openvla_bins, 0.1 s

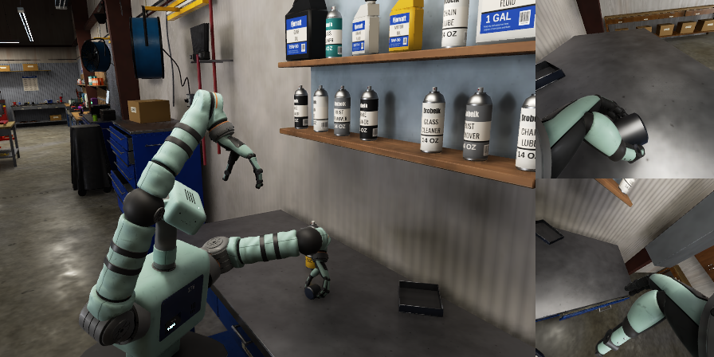R -64 4 1077, -3 96 26, 88 15 -45, 81, tips 13 -10 103, 18 89 104, 3 90 105. L 168 417 1592, -51 86 -6, -67 -36 65, 45, tips 13 -10 104, 18 -68 105, 3 -68 105. Camera 808, -3 -97 -23

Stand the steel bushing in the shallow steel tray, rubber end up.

128 128 128 128 128 128 255 128 128 128 128 128 128 128 128 128 128 128 128 128 128 128 97 128 127 128 128 130 128 128 128 128
